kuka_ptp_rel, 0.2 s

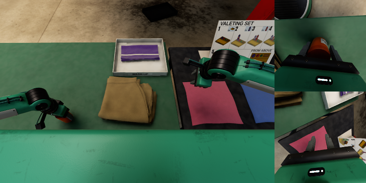R joints 56 64 -69 135 50 -85 -11, 475 -268 984, 40 -1 -92, 90 -18 40, 35. L joints 42 80 -83 125 57 -63 41, 344 392 815, 0 0 -100, 21 98 0, 68. Torso joints 705. Base. Head 0 60. Camera 120 0 1479, 50 0 -87, 0 -100 0

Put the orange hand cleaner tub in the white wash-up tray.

L: PTP_REL {A1 0.11, A2 -0.23, A3 0.02, A4 0.03, A5 -0.15, A6 -0.75, A7 0.23}
L: GRIP(28.1)
